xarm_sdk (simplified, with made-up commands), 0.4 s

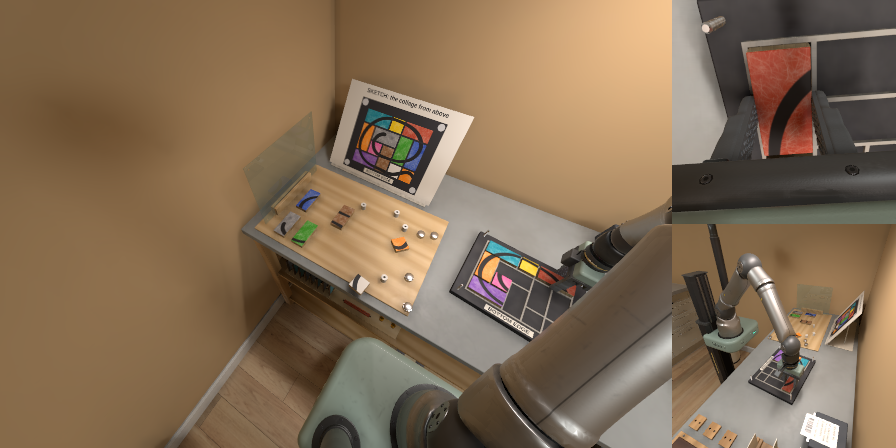R 542 -193 35, 0 1 -100, -100 9 0, 41. Base. Camera -6 188 690, 49 30 -82, 53 -85 0
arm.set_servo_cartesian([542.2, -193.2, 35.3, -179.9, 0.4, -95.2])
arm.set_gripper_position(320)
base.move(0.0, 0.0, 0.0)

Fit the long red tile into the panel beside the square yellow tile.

arm.set_servo_cartesian([542.1, -193.1, 35.0, -179.9, 0.3, -95.2])
arm.set_gripper_position(436)
base.move(0.0, -0.3, 0.0)
